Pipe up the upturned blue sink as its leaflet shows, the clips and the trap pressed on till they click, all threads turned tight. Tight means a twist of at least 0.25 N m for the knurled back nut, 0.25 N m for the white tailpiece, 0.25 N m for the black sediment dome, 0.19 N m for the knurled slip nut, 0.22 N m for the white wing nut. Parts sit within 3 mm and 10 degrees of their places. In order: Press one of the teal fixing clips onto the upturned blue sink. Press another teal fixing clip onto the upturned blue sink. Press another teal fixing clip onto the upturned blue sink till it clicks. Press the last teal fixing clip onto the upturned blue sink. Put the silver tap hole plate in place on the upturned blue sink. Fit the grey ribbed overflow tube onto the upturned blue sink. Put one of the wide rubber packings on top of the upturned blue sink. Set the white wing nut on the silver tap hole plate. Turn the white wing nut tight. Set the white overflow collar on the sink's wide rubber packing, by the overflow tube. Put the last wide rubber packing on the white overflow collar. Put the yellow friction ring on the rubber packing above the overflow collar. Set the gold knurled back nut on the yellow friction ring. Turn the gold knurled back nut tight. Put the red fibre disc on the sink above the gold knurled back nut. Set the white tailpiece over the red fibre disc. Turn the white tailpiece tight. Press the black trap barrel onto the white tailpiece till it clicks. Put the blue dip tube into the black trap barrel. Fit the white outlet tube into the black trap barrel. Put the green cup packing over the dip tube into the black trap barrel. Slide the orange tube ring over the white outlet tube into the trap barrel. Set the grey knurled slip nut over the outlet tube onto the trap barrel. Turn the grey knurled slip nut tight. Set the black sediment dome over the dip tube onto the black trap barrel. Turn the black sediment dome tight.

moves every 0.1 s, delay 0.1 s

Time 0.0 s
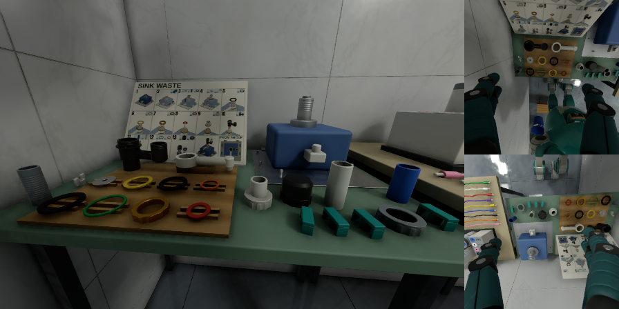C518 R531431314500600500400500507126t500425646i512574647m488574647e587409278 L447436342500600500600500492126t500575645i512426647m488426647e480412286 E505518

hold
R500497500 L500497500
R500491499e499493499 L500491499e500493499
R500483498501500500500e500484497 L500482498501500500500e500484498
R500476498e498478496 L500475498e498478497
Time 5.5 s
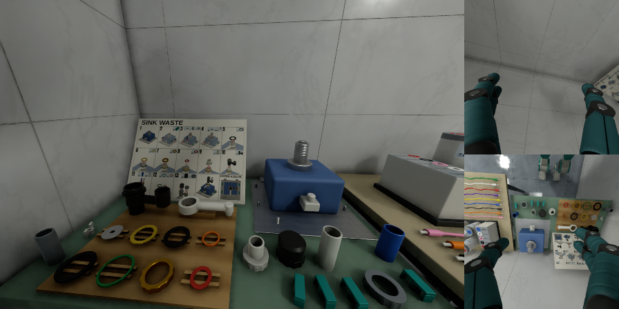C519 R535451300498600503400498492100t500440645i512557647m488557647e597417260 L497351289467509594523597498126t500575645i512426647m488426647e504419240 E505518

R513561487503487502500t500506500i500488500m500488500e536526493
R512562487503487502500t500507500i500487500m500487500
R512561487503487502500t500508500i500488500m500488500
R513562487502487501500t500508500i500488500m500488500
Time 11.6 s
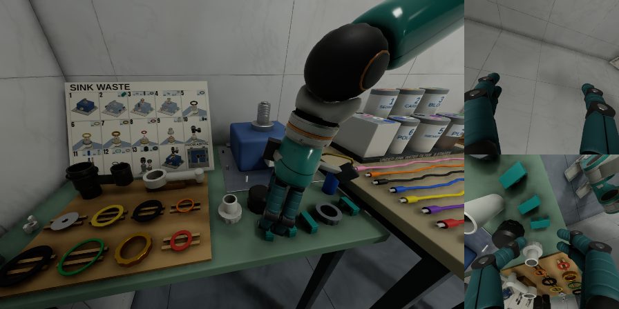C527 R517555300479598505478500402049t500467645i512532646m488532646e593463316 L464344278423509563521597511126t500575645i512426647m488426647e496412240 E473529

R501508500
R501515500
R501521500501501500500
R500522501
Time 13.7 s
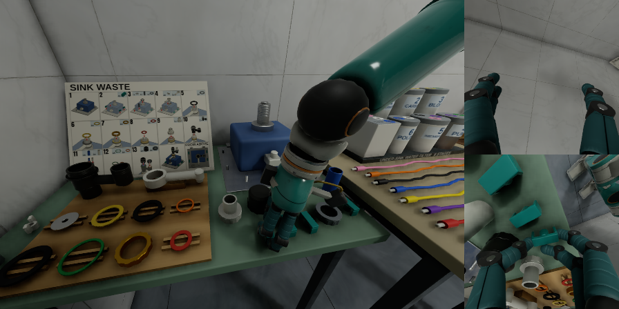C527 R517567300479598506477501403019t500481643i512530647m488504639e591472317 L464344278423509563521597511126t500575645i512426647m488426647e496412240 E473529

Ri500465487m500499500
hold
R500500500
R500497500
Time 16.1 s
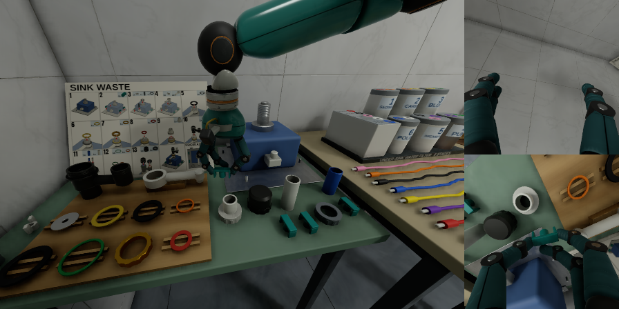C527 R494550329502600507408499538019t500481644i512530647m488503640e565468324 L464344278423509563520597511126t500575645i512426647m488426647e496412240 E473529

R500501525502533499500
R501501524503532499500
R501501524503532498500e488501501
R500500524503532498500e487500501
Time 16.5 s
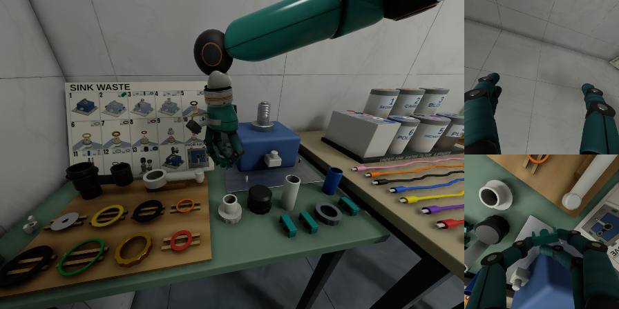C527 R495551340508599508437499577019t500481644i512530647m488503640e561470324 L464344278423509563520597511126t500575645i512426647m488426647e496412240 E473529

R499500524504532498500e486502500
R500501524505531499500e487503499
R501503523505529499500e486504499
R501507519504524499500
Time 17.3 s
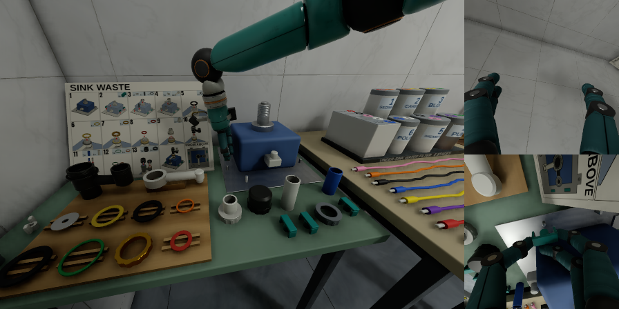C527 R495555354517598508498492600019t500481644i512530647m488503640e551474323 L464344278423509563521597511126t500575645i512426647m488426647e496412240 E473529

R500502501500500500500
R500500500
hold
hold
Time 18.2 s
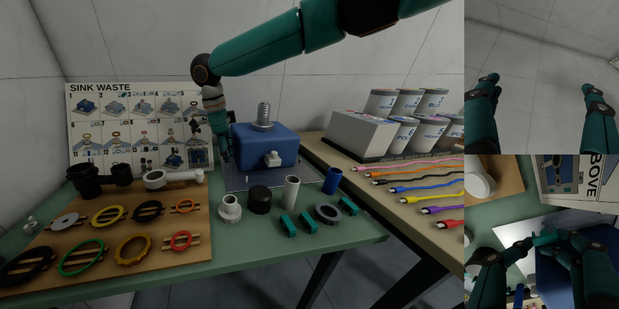C529 R492560355520598508499492600019t500481644i512530647m488503640e546479322 L461347278424509564521597511126t500575645i512426647m488426647e492415240 E473529

R500505501500500497500
R500505501500500497500
R500506500500500497500
R500506500
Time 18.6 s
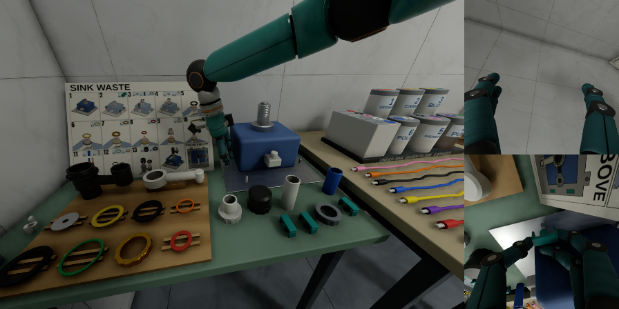C527 R495560355524597509498491600019t500481644i512530647m488503641e545477322 L464344278423509563521597511126t500575645i512426647m488426647e496412240 E473529

R500506500
R500505500
R500505500
R500505500
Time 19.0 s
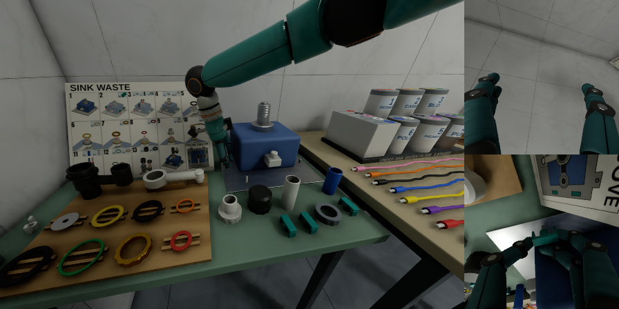C527 R495562355525596509498492600019t500481644i512530647m488503641e544479321 L464344278423509563521597511126t500575645i512426647m488426647e496412240 E473529

R500505500
R500505500
R500506500
R499506500
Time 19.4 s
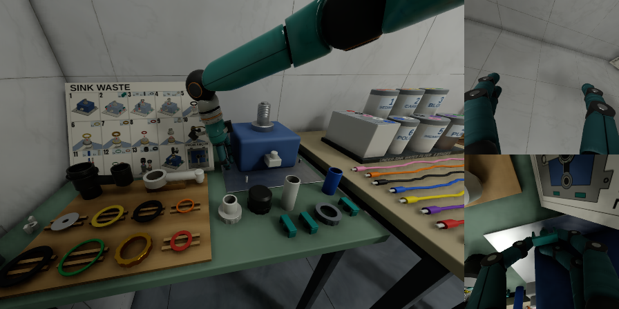C527 R495564355525596509498492600019t500481644i512530647m488503641e544480321 L464344278423509563521597511126t500575645i512426647m488426647e496412240 E473529

R499506500
R499506500
Rt500521492m500499499
R500500500
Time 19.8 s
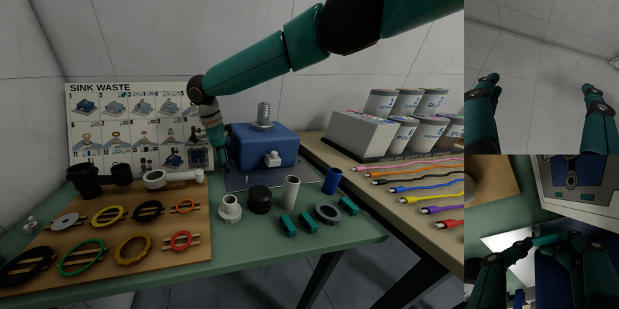C529 R493569355525596509499491600019t500481644i512530647m488503641e541484320 L461347278424509564521597511126t500575645i512426647m488426647e492415240 E473529

R499500500
hold
hold
hold
hold
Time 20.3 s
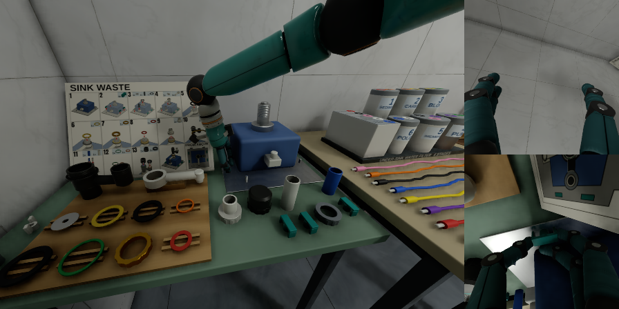C529 R493569355525596509499491600019t500480645i512529647m488503640e541484320 L461347278424509564521597511126t500575645i512426647m488426647e492415240 E473529

R499501499
R499503499
R499506499
R499509499
R499511499
R499513499t500525487i500470491
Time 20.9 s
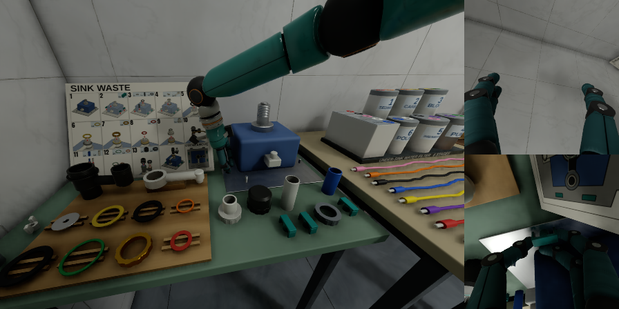C529 R493570355525596509499491600019t500480645i512529647m488503640e540485320 L461347278424509564521597511126t500575645i512426647m488426647e492415240 E473529

R499515499
hold
R498513501
hold
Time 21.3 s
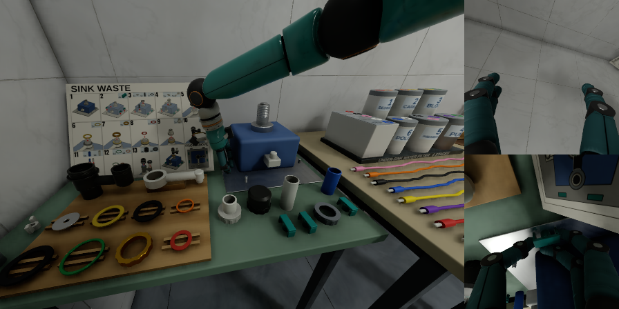C529 R493571355525596509499491600018t500483642i512531647m488504640e540486320 L461347278424509564521597511126t500575645i512426647m488426647e492415241 E473529

hold
R498504501
R498497501t500517493i500476494
R498496501t500506498i500491499m500499500
Rt500499500i500501500m500501500
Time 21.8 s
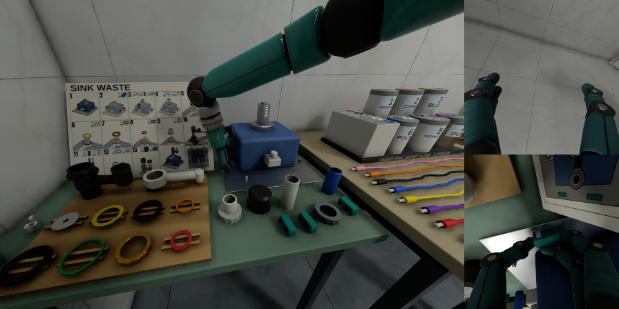C529 R493570355525596509499491600019t500482643i512532647m488504641e541485321 L461347279424509564521597510126t500575645i512426647m488426647e492415240 E473529

Rt500499499i500502500m500502500
Rt500498499i500503500m500504500
Rt500497499i500503499m500505500
Rt500489501i500507499m500524504
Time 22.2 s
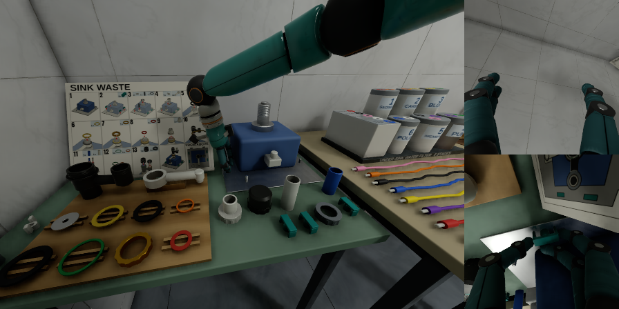C527 R495566355525596509498491600025t500479643i512534647m488506641e544482321 L464344278423509563520597511126t500575645i512426647m488426647e496412240 E473529

Rt500488502i500504499m500530505
Rt500491502i500501500m500532504
Ri500496500m500514502
R501500500t500498501i500495500m500501501
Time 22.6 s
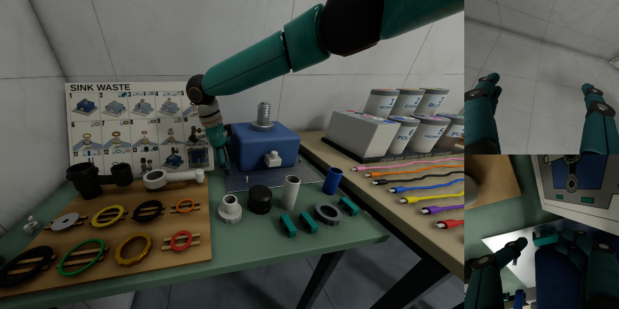C527 R495566355525597509498491600053t500467645i512538646m488537646e544482320 L464344278423509563520597511126t500575645i512426647m488426647e496412240 E473529

R500494500m500495501
R500487500t500498500i500499500m500497500
R501480497499496500500t500498500m500499500
R502477493497491499500
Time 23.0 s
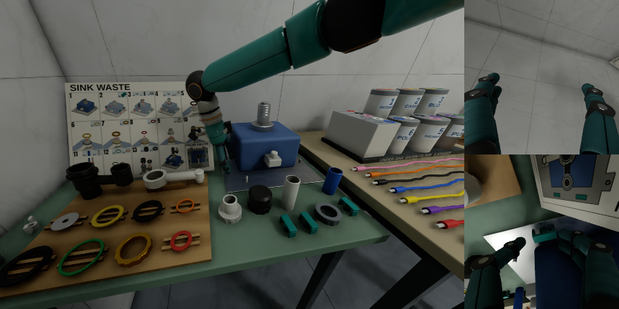C527 R495562355525597509497492600052t500465645i512534646m488535646e546479321 L464344278423509563520597511126t500575645i512426647m488426647e496412240 E473529

R502480488495483499500
R503487483493477499500e513487503
R504493479492472499500e514489503
R504496477491469499500
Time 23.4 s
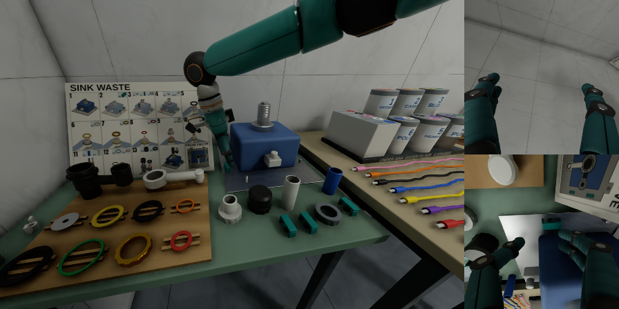C527 R496554349523597508469499595053t500464645i512534646m488535646e551473323 L464344278423509563520597511126t500575645i512426647m488426647e496412240 E473529

R504498476491467499500
R504498477491467500500
R504499477492468500500
R504498476492468499500
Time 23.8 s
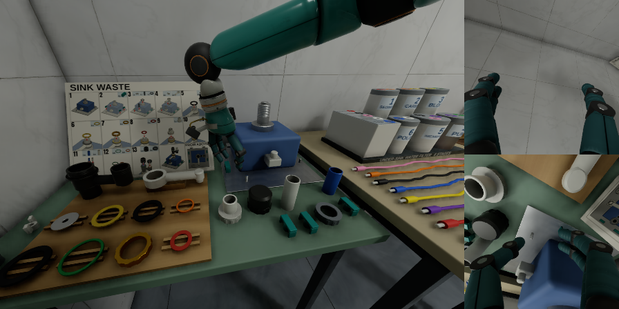C527 R498553338520598507428510568053t500464645i512534646m488535646e557471324 L464344278423509563520597511126t500575645i512426647m488426647e496412240 E473529

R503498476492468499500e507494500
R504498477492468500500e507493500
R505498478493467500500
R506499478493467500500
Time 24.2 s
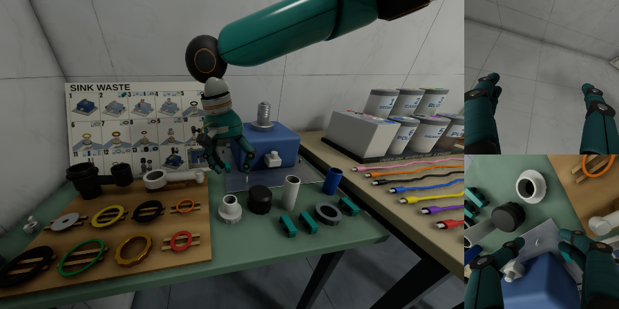C527 R500552328517598506404515525053t500464645i512534646m488535646e561469324 L464344278423509563521597511126t500575645i512426647m488426647e496412240 E473529

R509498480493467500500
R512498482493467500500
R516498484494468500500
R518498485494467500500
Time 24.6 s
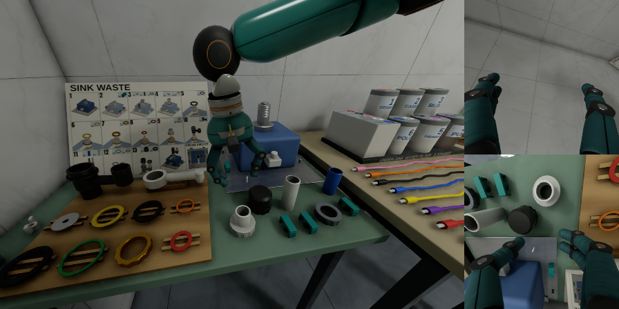C527 R504551320514599505405515474053t500464645i512534646m488535646e567468323 L464344278423509563520597511126t500575645i512426647m488426647e496412240 E473529

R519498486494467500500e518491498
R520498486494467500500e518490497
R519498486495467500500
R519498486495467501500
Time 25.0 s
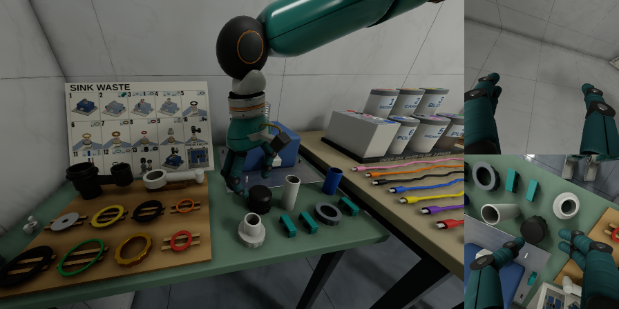C527 R512550313512599503429511430053t500464645i512534646m488535646e576464322 L464344278423509563521597511126t500575645i512426647m488426647e496412240 E473529

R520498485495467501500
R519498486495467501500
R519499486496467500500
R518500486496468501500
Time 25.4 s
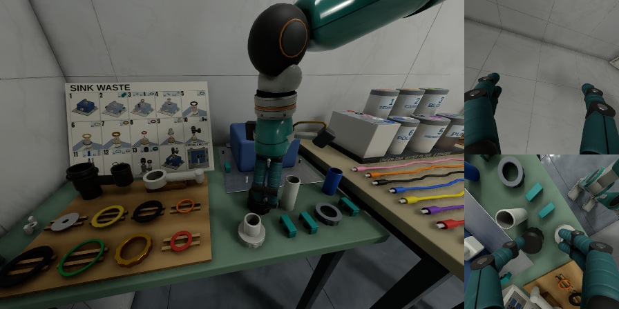C527 R521549307509600502472504404053t500464645i512534646m488535646e585462319 L464344278423509563520597511126t500575645i512426647m488426647e496412240 E473529

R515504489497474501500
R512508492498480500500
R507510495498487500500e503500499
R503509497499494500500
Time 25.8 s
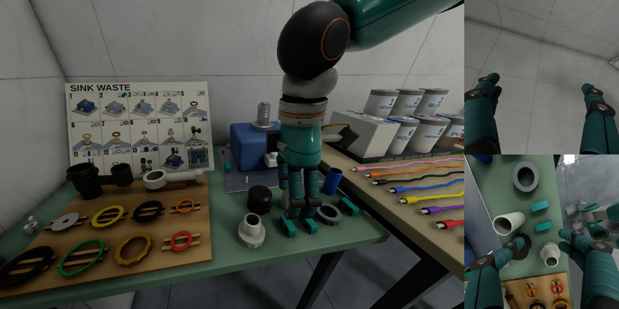C527 R527552303507600501508501400053t500464645i512534646m488535646e589462318 L464344278423509563520597511126t500575645i512426647m488426647e496412240 E473529

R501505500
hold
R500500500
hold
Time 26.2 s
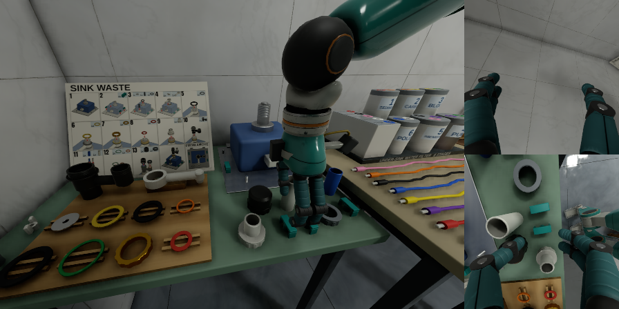C527 R527554302507600501511500401053t500464645i512534646m488535646e589462318 L464344278423509563521597511126t500575645i512426647m488426647e496412240 E473529

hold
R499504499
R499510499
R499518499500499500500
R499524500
